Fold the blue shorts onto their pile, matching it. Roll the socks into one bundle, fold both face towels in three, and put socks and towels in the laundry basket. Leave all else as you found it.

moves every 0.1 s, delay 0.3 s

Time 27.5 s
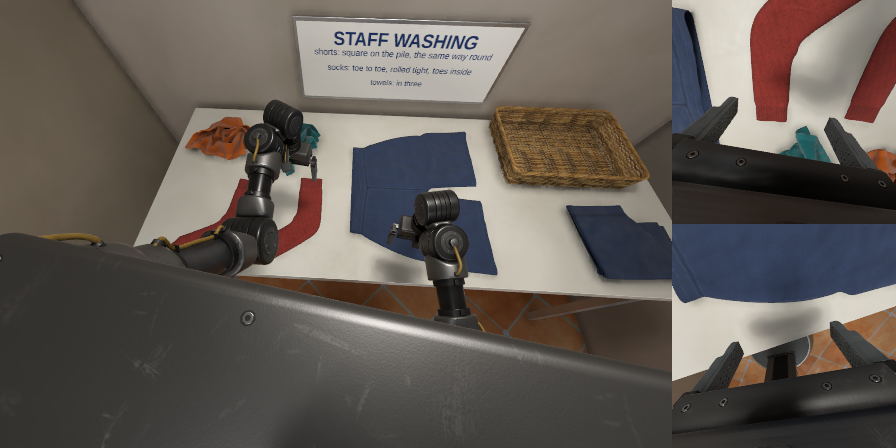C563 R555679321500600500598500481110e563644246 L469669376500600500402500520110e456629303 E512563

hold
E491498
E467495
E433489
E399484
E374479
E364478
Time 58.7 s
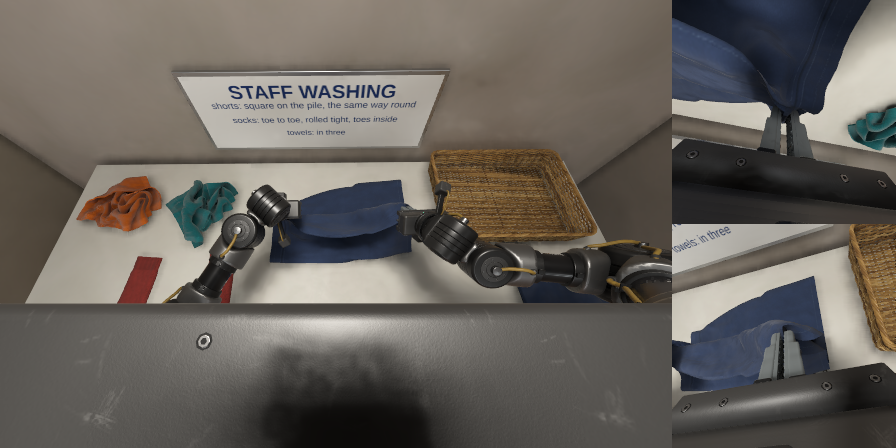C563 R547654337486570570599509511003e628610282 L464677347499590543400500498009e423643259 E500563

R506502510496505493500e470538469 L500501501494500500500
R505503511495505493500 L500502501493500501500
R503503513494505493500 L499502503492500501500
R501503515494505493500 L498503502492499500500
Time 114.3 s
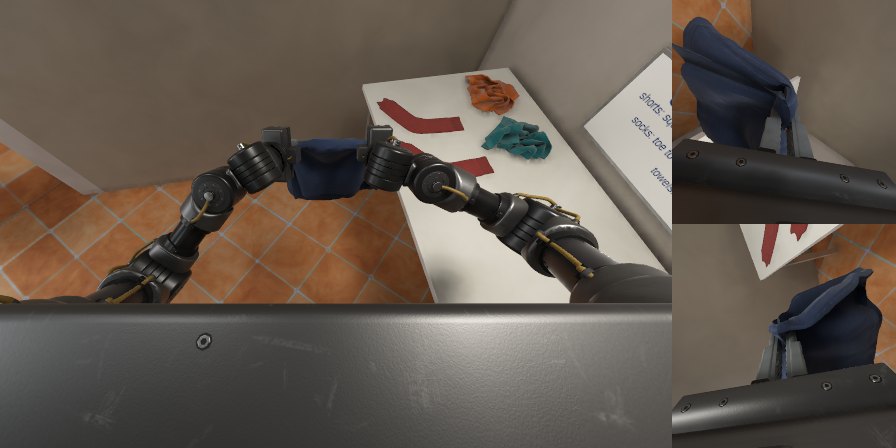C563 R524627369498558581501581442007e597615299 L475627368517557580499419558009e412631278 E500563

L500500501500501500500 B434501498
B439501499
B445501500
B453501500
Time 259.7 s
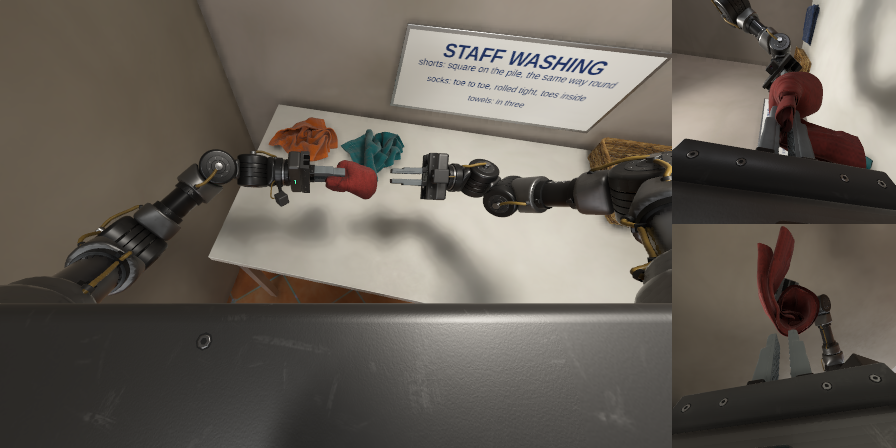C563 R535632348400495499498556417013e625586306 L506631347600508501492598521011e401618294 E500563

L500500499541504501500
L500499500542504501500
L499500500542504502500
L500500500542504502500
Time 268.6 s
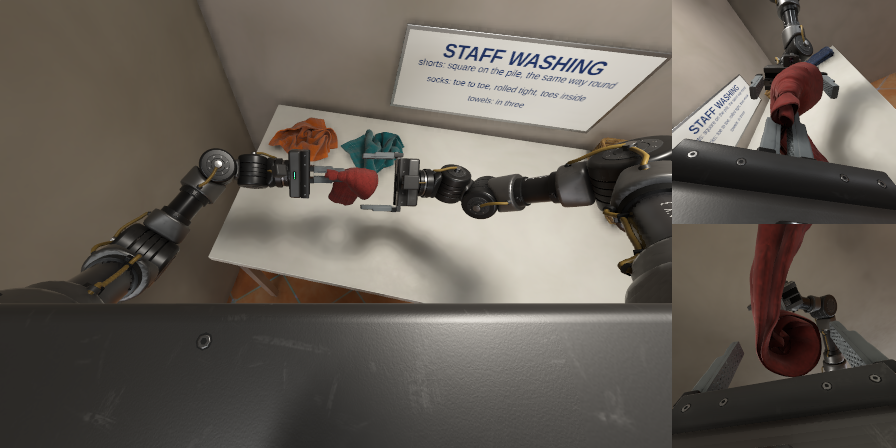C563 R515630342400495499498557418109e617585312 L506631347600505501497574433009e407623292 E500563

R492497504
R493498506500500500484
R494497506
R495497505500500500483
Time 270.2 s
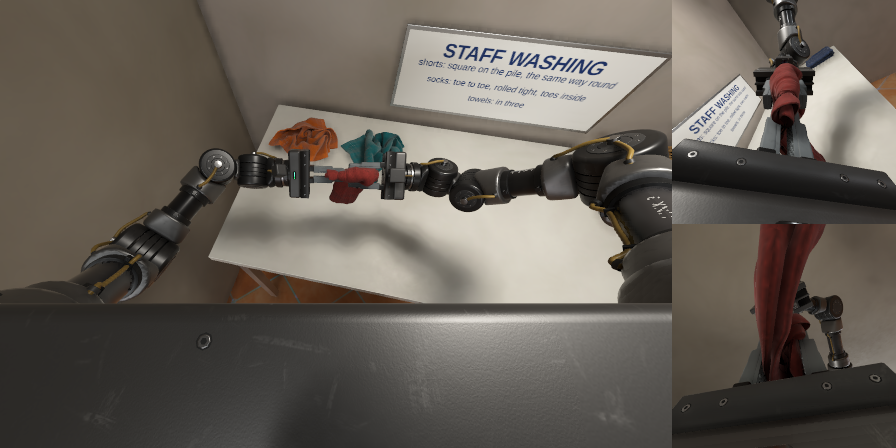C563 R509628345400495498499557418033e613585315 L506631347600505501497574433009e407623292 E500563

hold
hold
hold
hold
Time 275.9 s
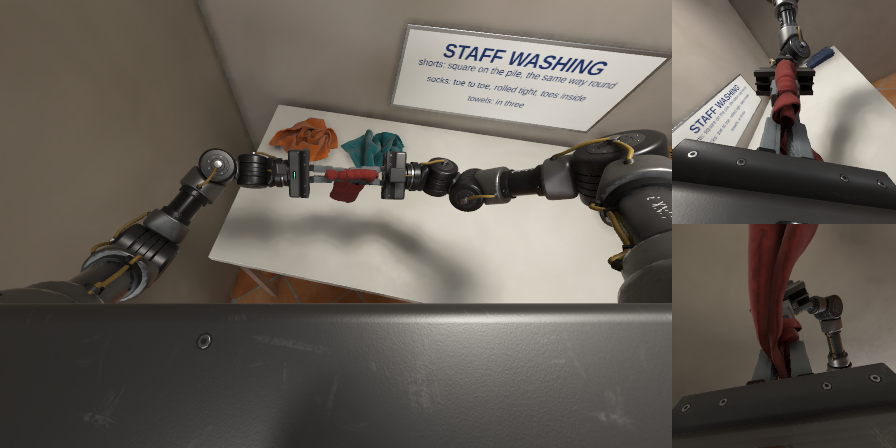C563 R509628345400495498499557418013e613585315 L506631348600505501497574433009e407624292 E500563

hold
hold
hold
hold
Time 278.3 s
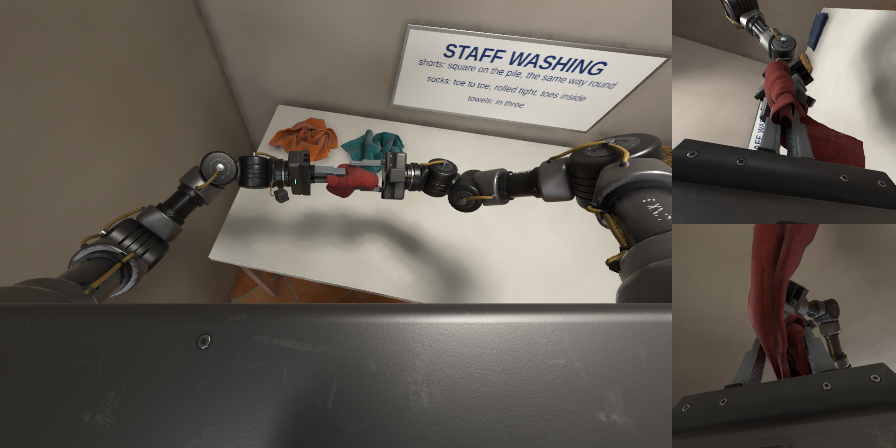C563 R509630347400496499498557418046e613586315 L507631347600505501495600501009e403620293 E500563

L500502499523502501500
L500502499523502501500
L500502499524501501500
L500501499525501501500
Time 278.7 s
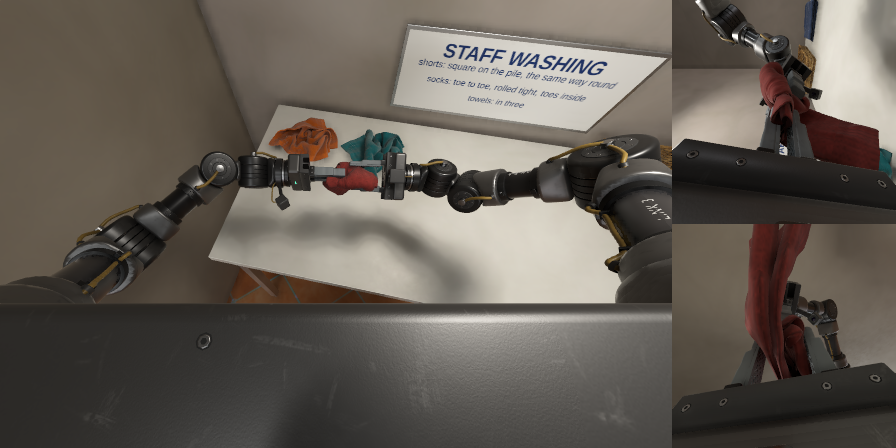C563 R509630347400495499498557418046e612587315 L507630347600505501495595530010e401619294 E500563

L501501499525502501500
L501501499525502501500
L501501498525502501500
L500502499524501501500
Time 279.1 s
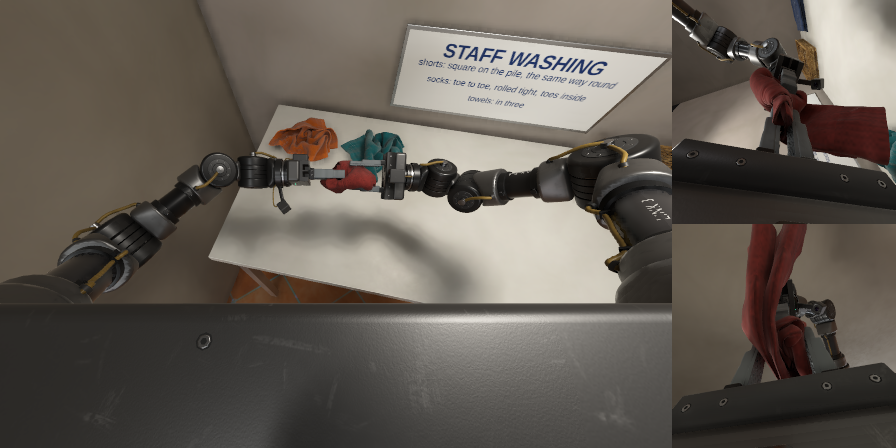C563 R509630347400495499498558418046e612587315 L507631348600505502495582557010e400618295 E500563

L501502499525502500500
L501502499525502500500
L501502499525502501500e495493505
L500502499524501501500
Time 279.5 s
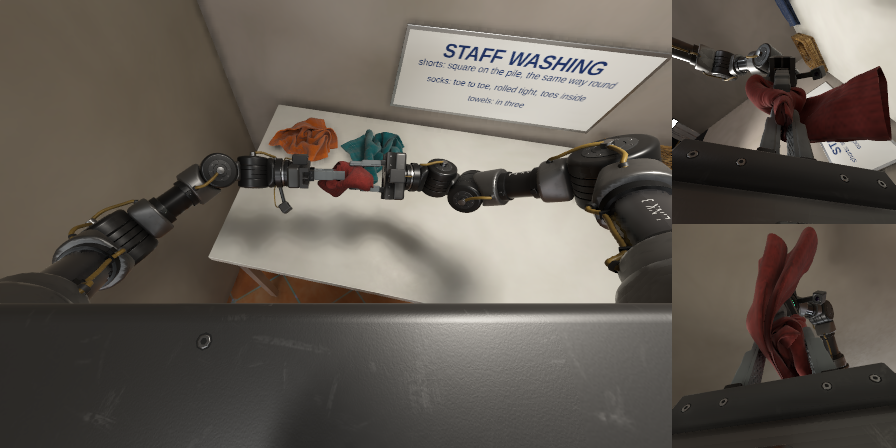C563 R509630347400495499498557418045e612587315 L507630347600505501496560580009e398616295 E500563

L500502499524501501500
L500502499524501501500
L501501498524501501500
L501502498523501501500
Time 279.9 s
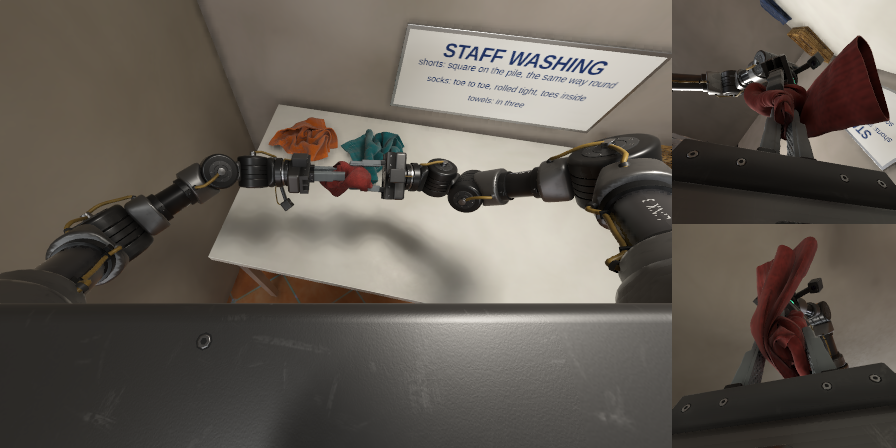C563 R509630347400495499498557418045e612587315 L507630347600504501497532595009e397614297 E500563

L501503499522501501500
L501503499522501502500
L500502500522501502500
L500502500522501501500
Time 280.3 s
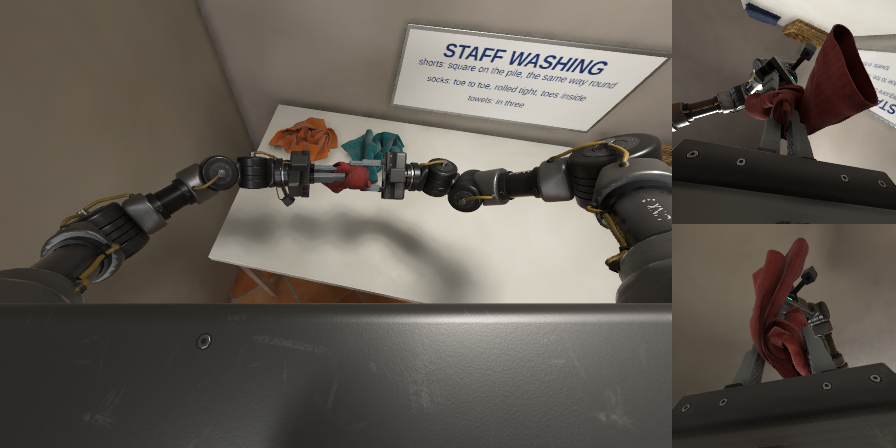C563 R509630347400495499498557418045e612587315 L507630347600504501499502600009e396612298 E500563

R499498500 L500502499521501501500
L501502499521501501500
L501501499520501501500
L501501499520501500500
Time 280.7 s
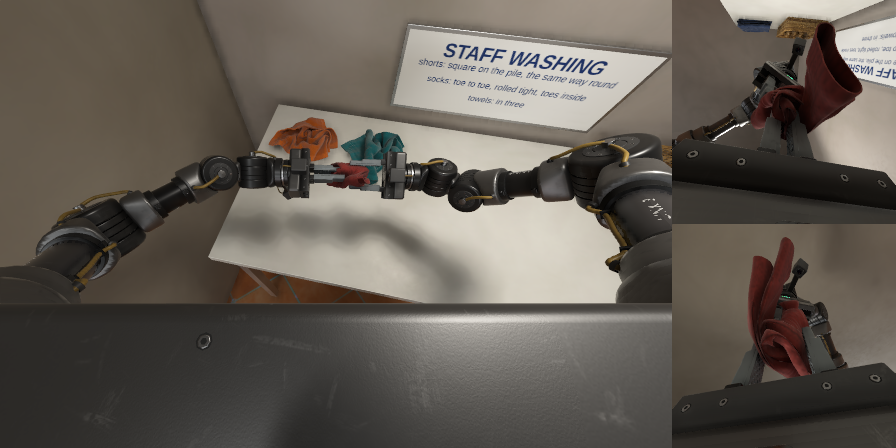C563 R509630347400495499498557418045e612587315 L507630347600505501500474597009e395611298 E500563

L501500500519501500500
L501501500518501501500
L501500500517501501500
L501500499517501500500
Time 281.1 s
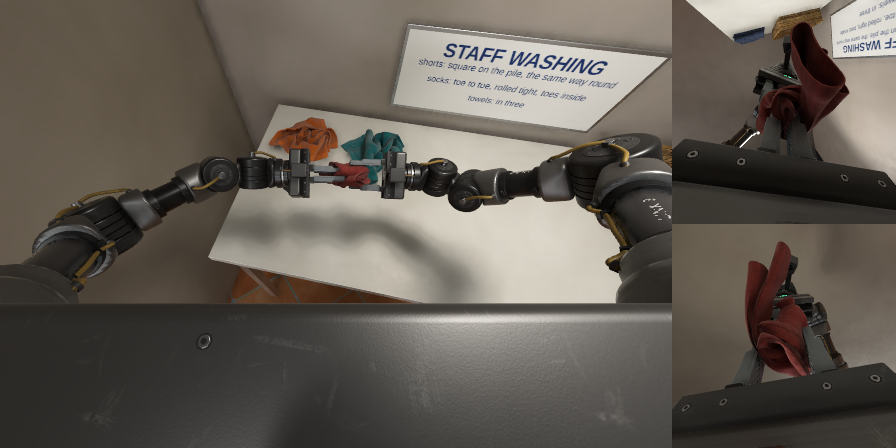C563 R509630347400495499498557418045e612586315 L507630347600505501501450587009e394610299 E500563

L501500499517501500500
L500500500515501500500
L500500500510501500500
hold
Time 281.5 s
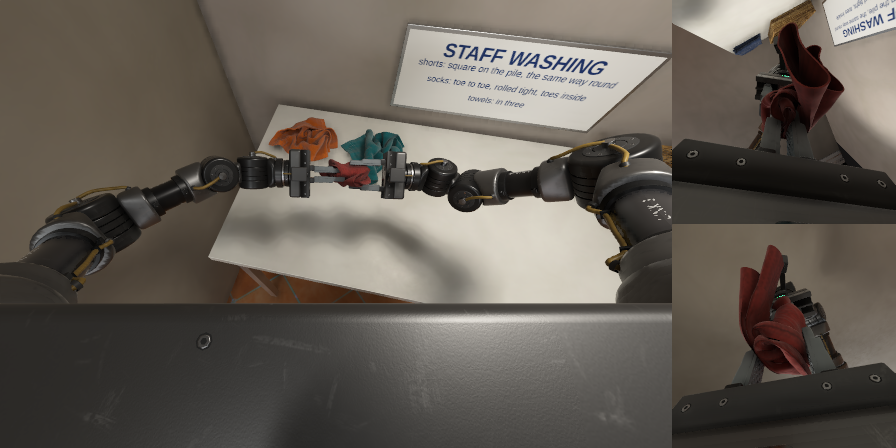C563 R509630347400495499498557418045e612587315 L507631347600505501502433574009e394608300 E500563

hold
hold
hold
hold
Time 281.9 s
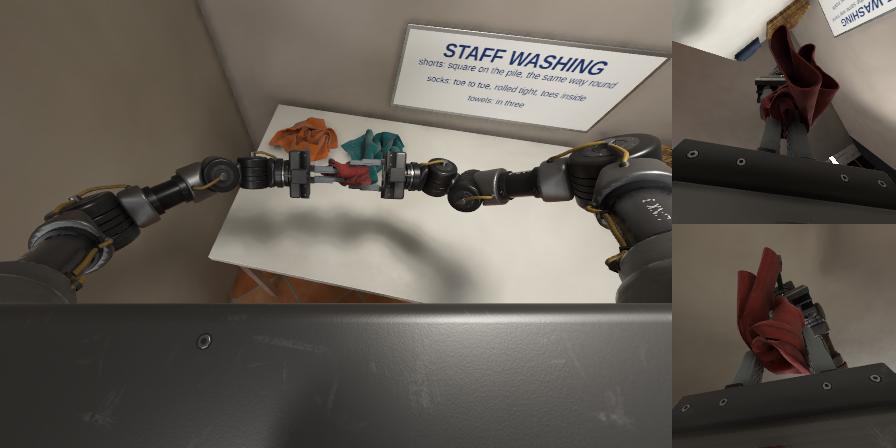C563 R509630347400495499498557418045e612587315 L507631347600505501503427568009e394608300 E500563

hold
hold
hold
hold
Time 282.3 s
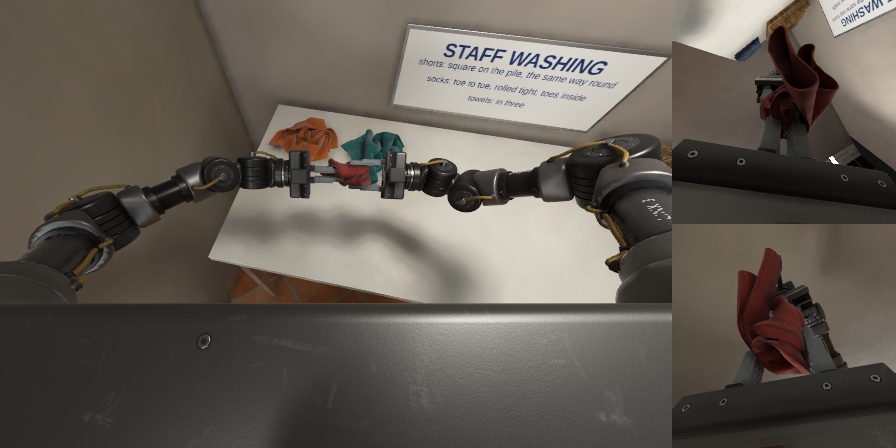C563 R509630347400495499498557418045e612587315 L507631347600505501503427568009e394608301 E500563

hold
hold
hold
hold
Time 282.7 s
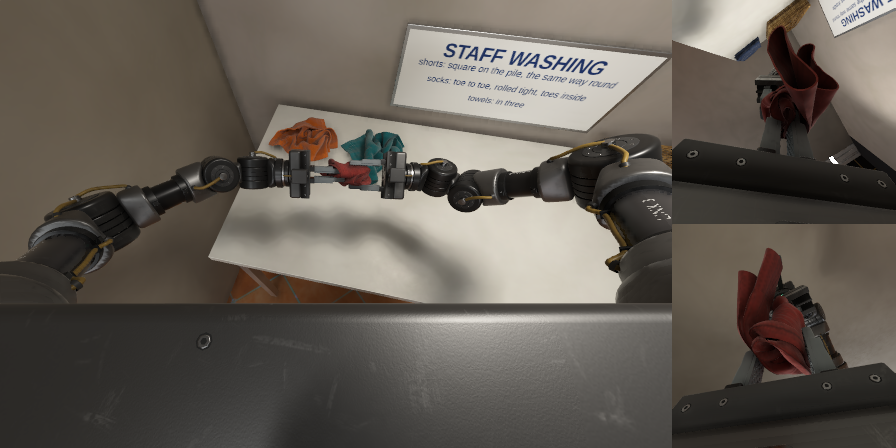C563 R509630347400495499498557418045e612587315 L507631347600505501503427568009e394608300 E500563

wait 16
R500500500499500500520
R500500500499500500540
hold
R501500499498499500533
R501501499491499500500
R500501500482499500507
R500500500473499500500
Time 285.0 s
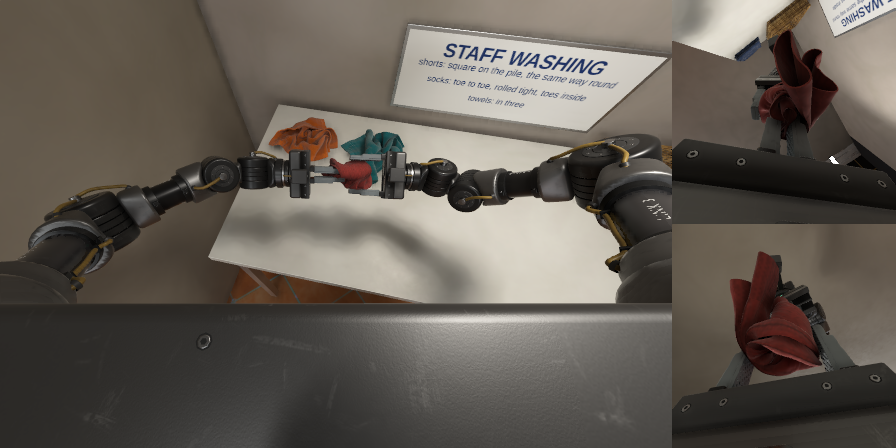C563 R509630347400495499498556417083e612587314 L507631347600505501503427568009e394608300 E500563

R500499500467498499500
R500500499465498499500e503502497
R500500499465498500505
R500500499469499500500
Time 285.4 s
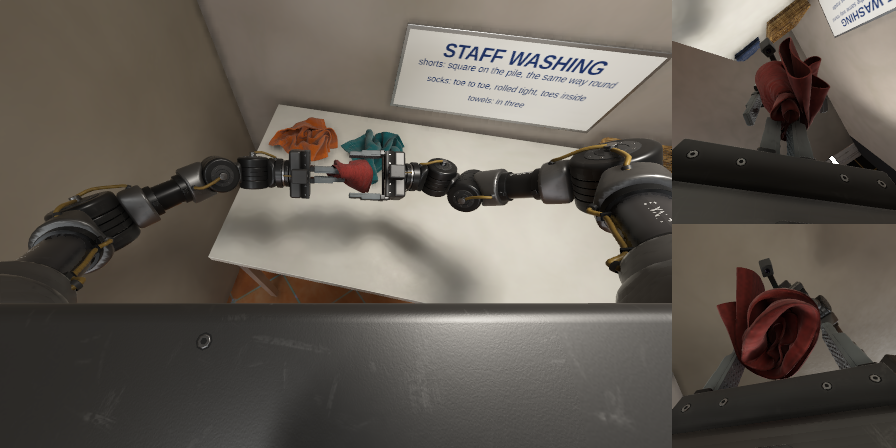C563 R509630347400495499500527404090e614588313 L507631347600505501503427568009e394608300 E500563

R500500500474499500500
R500500500484499500500
hold
hold
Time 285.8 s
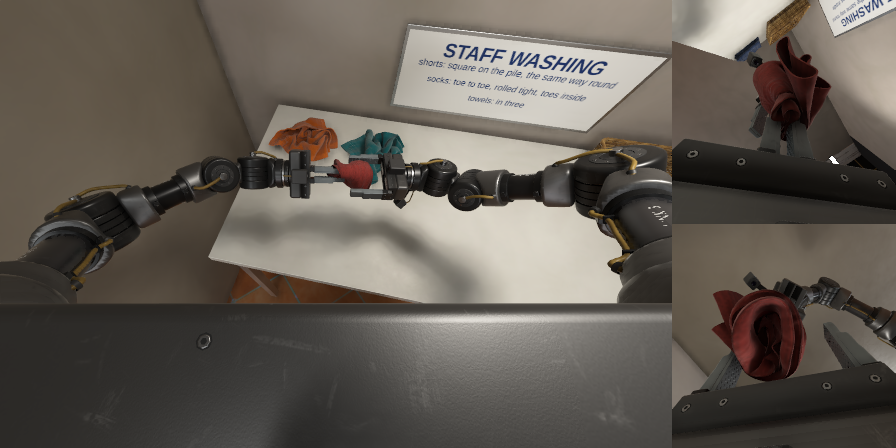C563 R509630347400495499502485401095e615589312 L507631347600505501503427568009e394608300 E500563

hold
hold
R500499500
hold
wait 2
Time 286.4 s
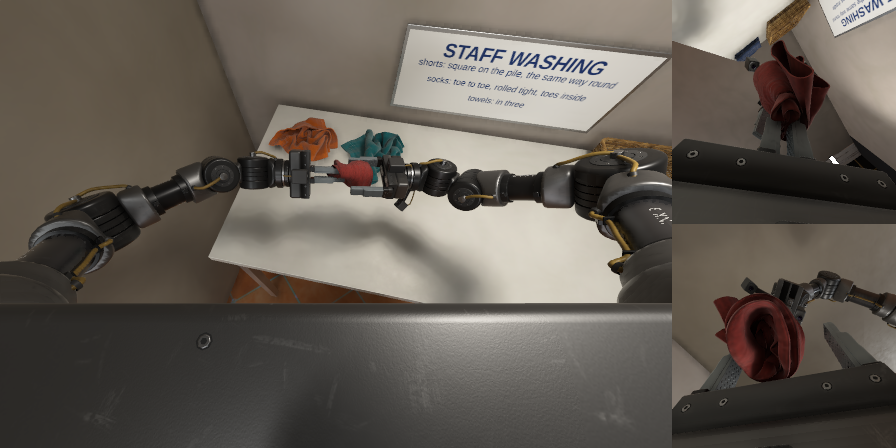C563 R509630347400495498503480402095e615590311 L507631347600505501503427568009e394608301 E500563

R500502501503500495503
R500503502507501490505
R500503502509500486500
R500504502509500486500
R501504502509500486500
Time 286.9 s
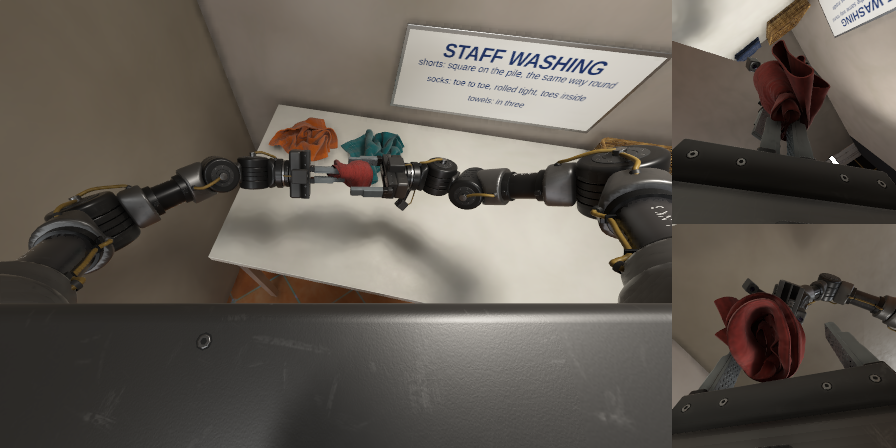C563 R509631347400501499501483401100e616586313 L507631347600505501503427568009e394608300 E500563

R501505502509500486505
R501504502509500486500
R501504502509500486500e500478506
R501503502509500486500e502483503
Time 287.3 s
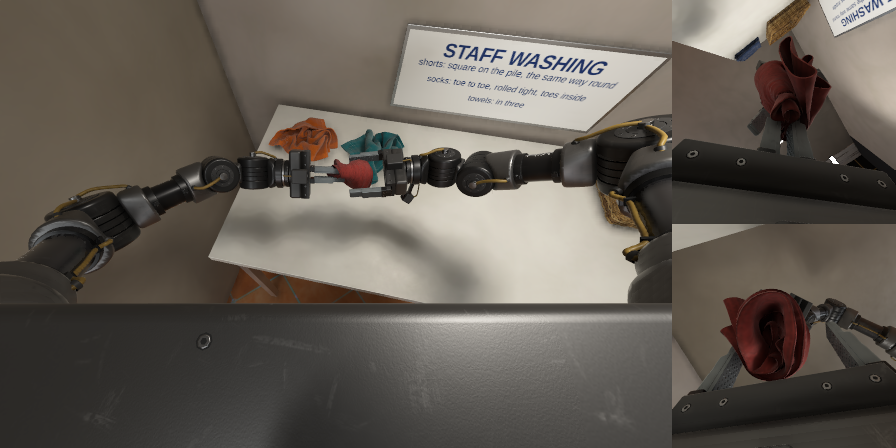C563 R510632348402519500499496400105e617576316 L507631347600505501503427568009e394608300 E500563

R501503502509500486505e502485502
R501504501508500486500
R501503501508500486500
R501503501509501487500
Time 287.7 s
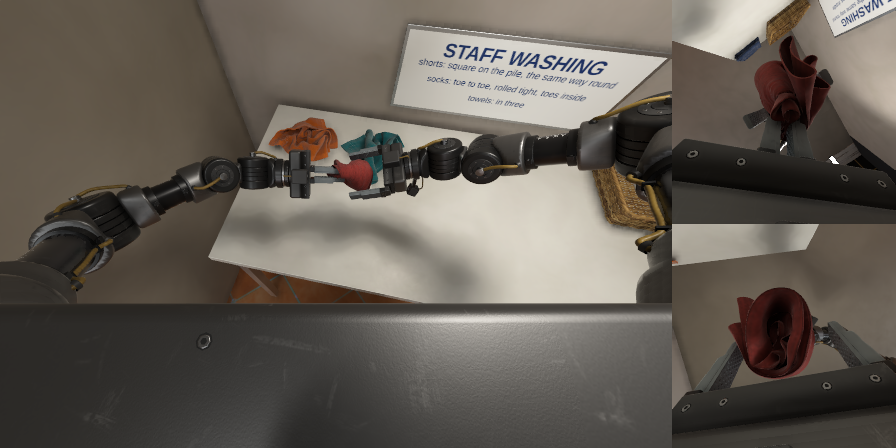C563 R510634349407537504499508400110e617568318 L507631347600505501503427568009e394608301 E500563

R500503502509503488500
R500504502509504488500e499491502
R500502503509505489500e499497501
R500502502509505489500
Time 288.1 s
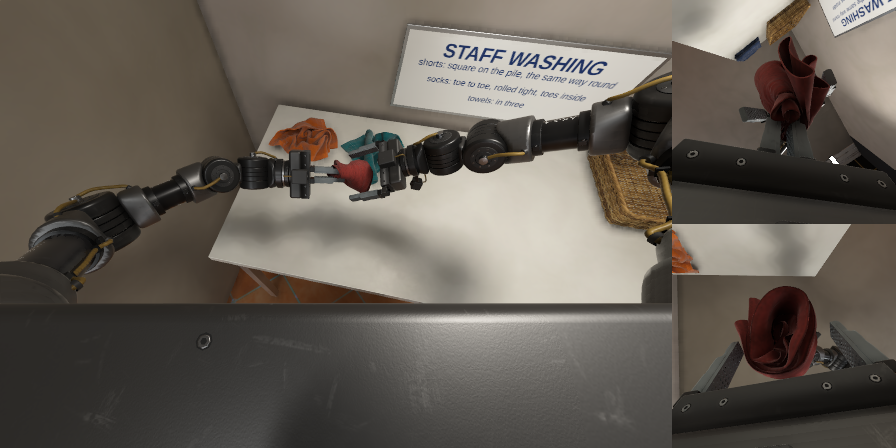C563 R510635350415551511500520402110e616561320 L507631347600505501503427568009e394608300 E500563

R499502502509504489500
R498503502509504489500
R497503503510504489500
R497502503510505489500
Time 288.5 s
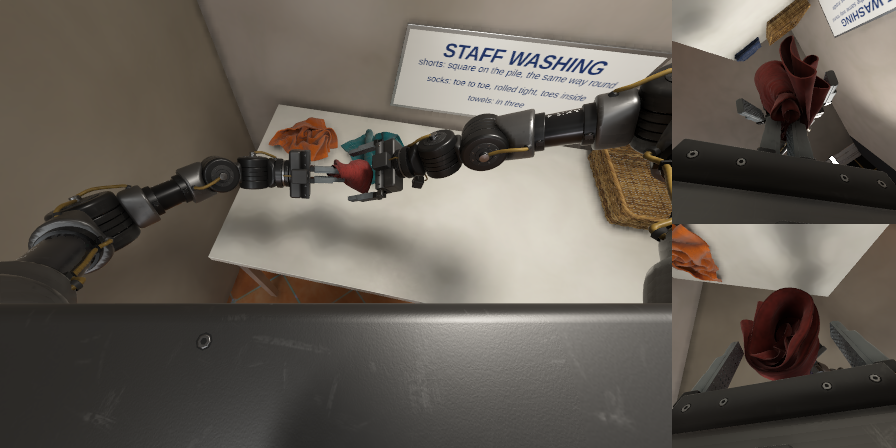C563 R510636351424561522498532405110e614559321 L507631347600505501503427568009e394608301 E500563

R498502503509505489500
R498501502509505489500
R497502502509504489500
R497502502509504488500
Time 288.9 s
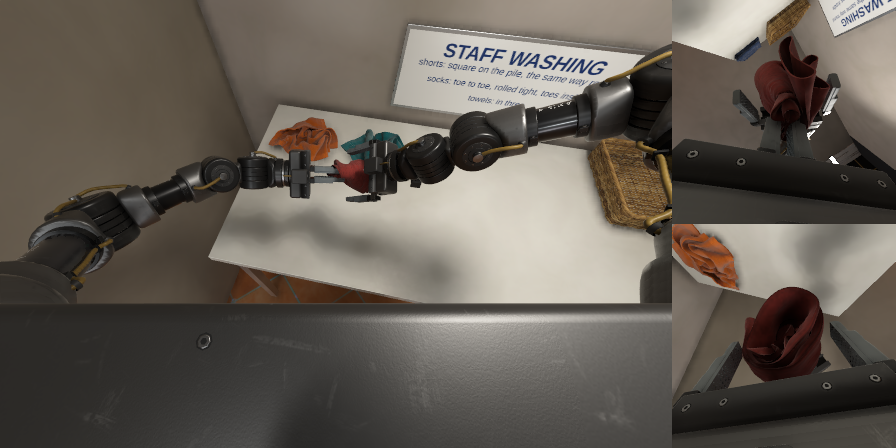C563 R509637352435568535498544410110e609556324 L507631347600505501503427568009e394608300 E500563

R497502502508504489500
R498501501506503493500
hold
hold
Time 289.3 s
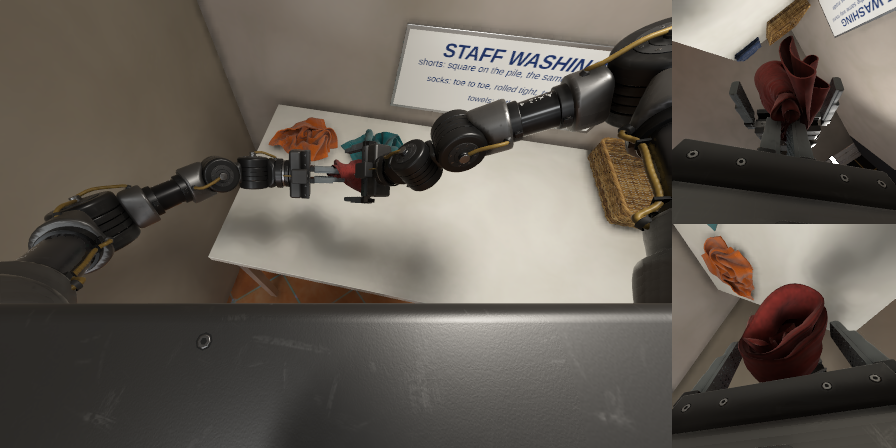C563 R508638353448571547500555416110e600553328 L507631347600505501503427568009e394608301 E500563

hold
hold
hold
R499500499500500500478
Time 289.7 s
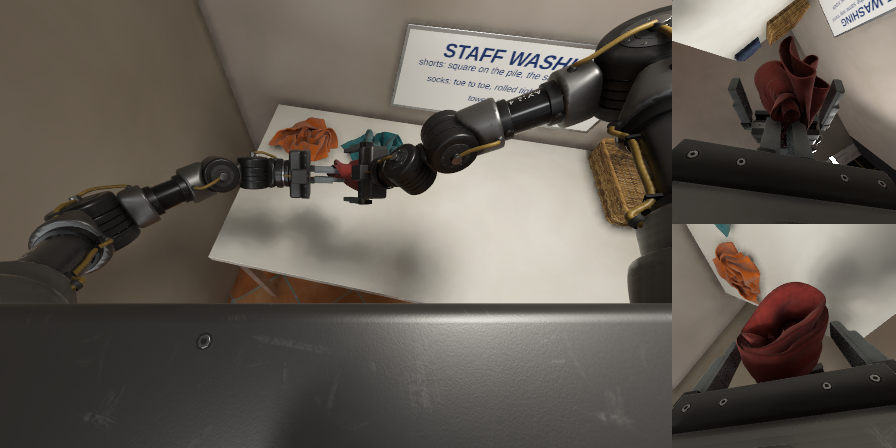C563 R508638353450571549500557418110e597553329 L507631347600505501503427568009e394608301 E500563

R499500499500500500460
R500500499500500500460
R500500499500500500460
hold
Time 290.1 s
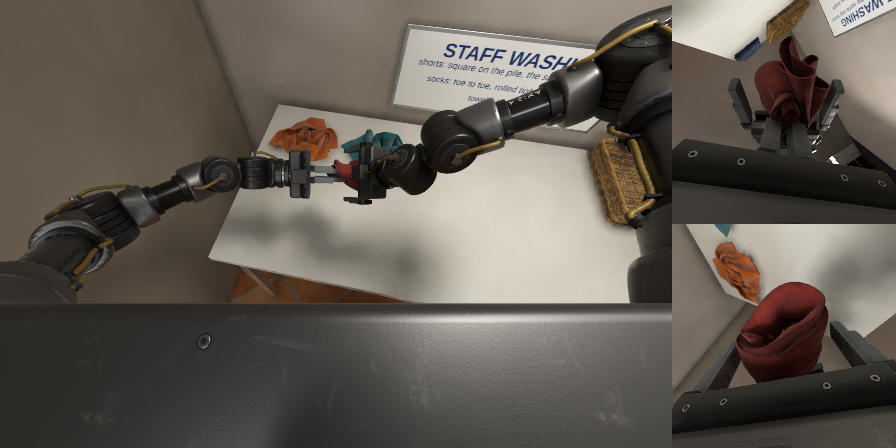C563 R508638353450571549500557418110e598553329 L507631347600505501503427568009e394608301 E500563

R500501499500499500460
R500501499500499500460
R501501499499500500460
R500500499499500500490
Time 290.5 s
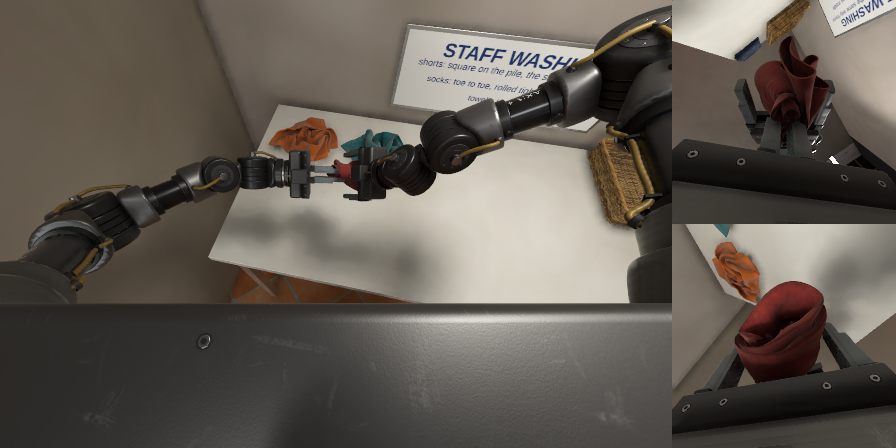C563 R508638352450571549501557418077e597553329 L507631347600505501503427568009e394608301 E500563

R500500499500500500490
R500500499500500500490
R500501499500500500490
R500500499500500500490
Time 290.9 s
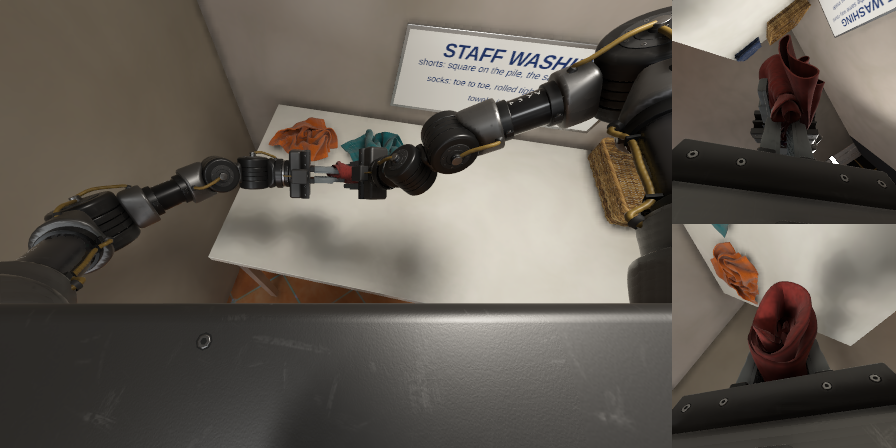C563 R508638352450572548501556417037e598553329 L507631347600505501503427568009e394608301 E500563

R499501498500500500490 L500499501501499500500
R499500499500500500490
R499501498500499500490
R500500498500499500490
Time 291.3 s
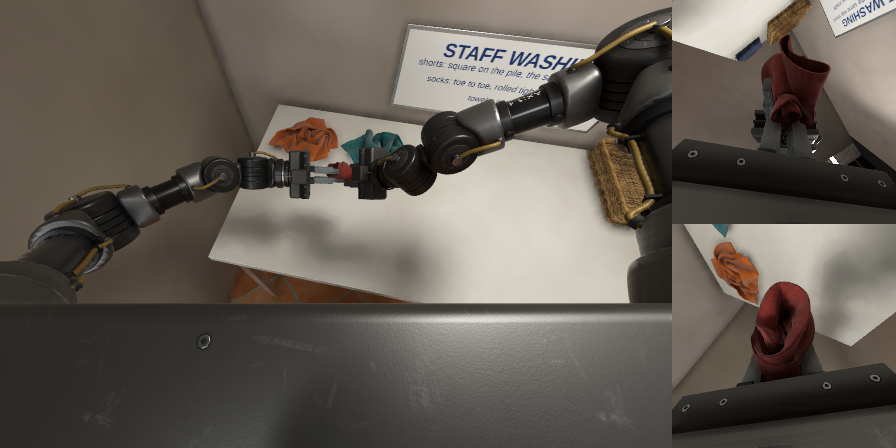C563 R508638352450571549500557418020e598553329 L507631347600505500504427568009e394608300 E500563

R500501497499499500492
R500501498499500500492
R499501498499500500492
hold
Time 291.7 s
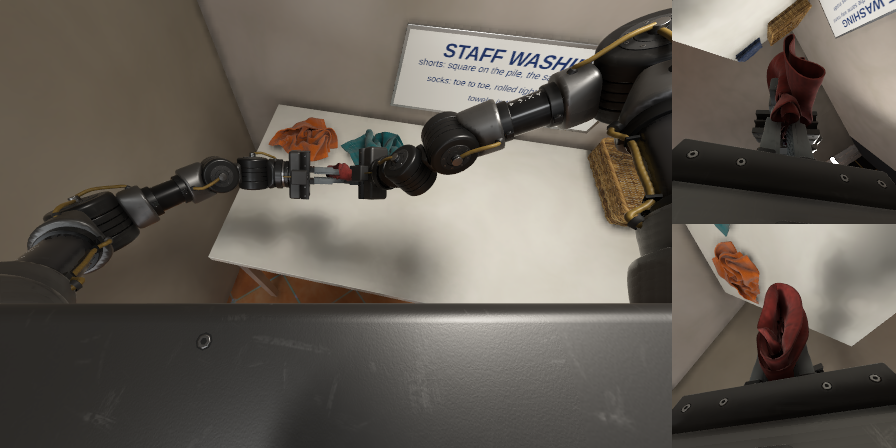C563 R508638352450571549501557418016e598553329 L507631347600506501504427568009e394608300 E500563

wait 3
L501497503501499499511
L500496504502499499500
L497496504e497495502
L494497504
L491499502
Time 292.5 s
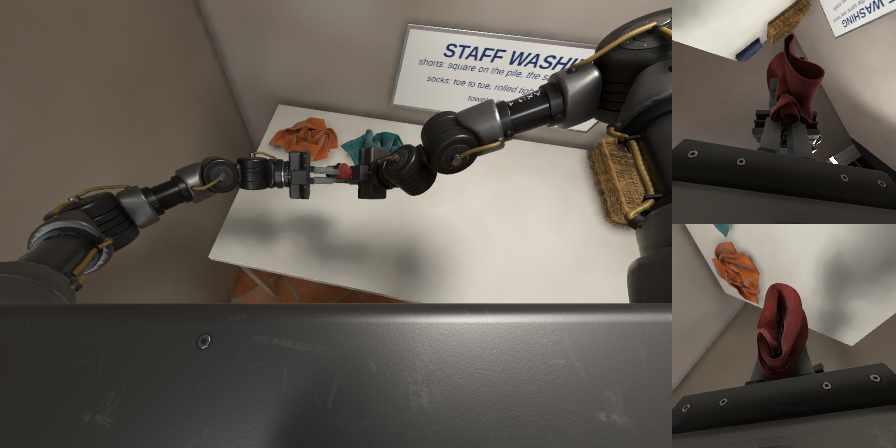C563 R508638353450571549500557418016e598553329 L507631347600505501503427568012e393608300 E500563

L489499501
L487498501
L486498500
R501500499 L485499500
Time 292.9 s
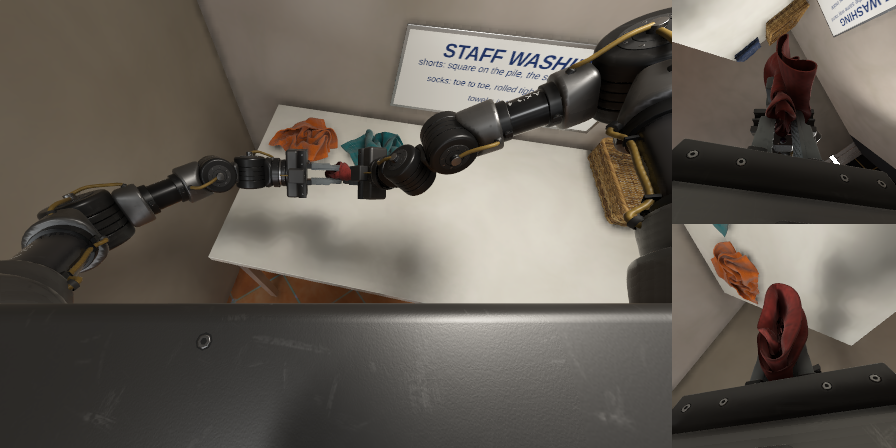C563 R508639352450571549501556417016e598554329 L504630348600505501503426567020e391606300 E500563

L485500500
L485500500
L485499500
L485499499
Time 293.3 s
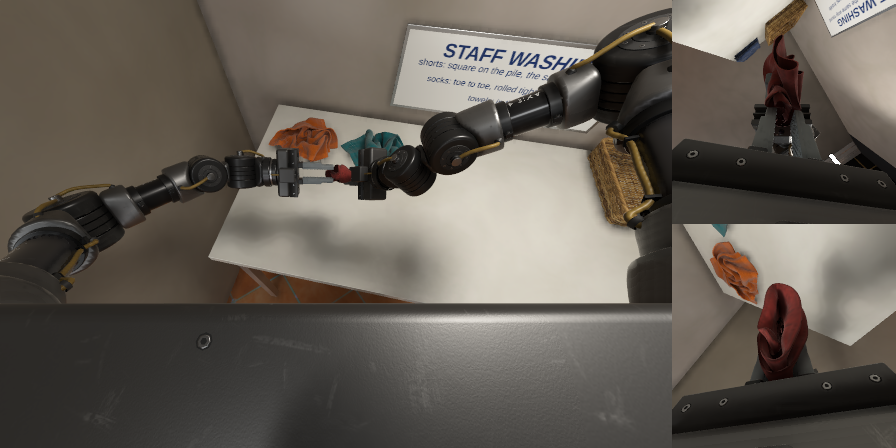C563 R508639352450572548501556417016e598554329 L498630348600505502502426567020e388605299 E500563

L486499500
L487500500
L489499500
L490499500
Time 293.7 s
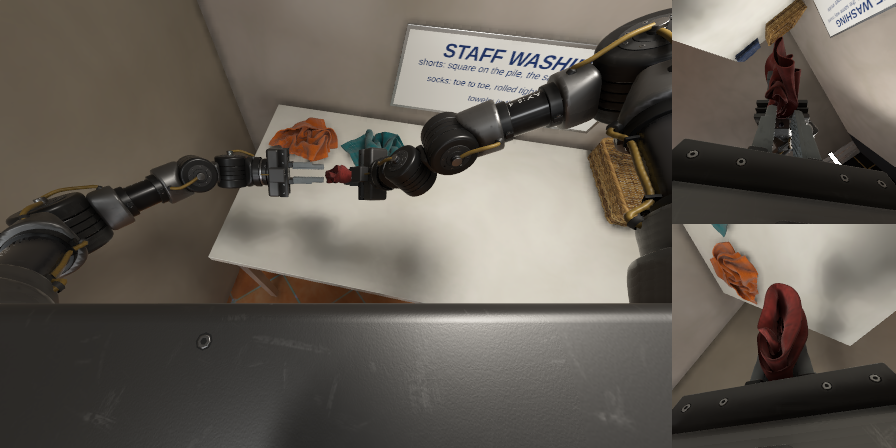C563 R508639352450572548501556417016e598554329 L493630348600505502502426567020e384603297 E500563

L492499500
hold
hold
hold
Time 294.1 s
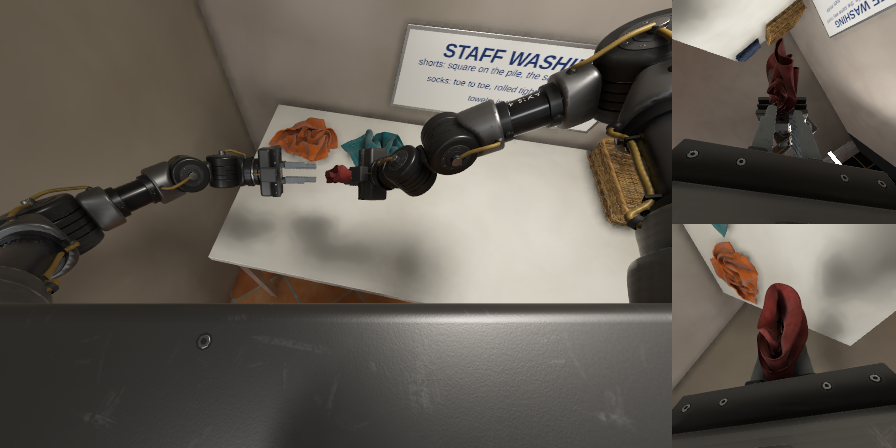C563 R508639352450572548501556417016e598554329 L489629348600505502502426567020e382602295 E500563

R518502496499501499500
R535505492497502499500e538509485
R547507489496503499500 L500500499
R548507488496504500500
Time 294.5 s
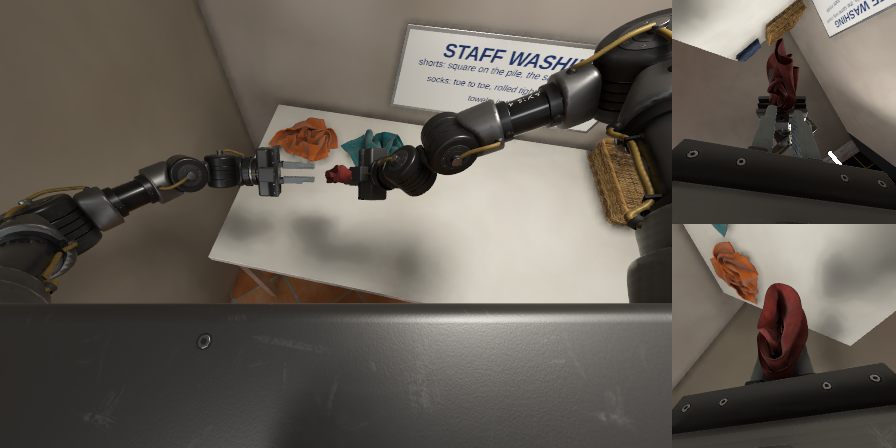C563 R510639352450572548501556417016e599554328 L488629348600505502502426567020e382602295 E500563

R548507488496504499500
R546508488496503499500e544510470
R543508488496503499500e543509469
R544509488496504499500e538508468 L500500501
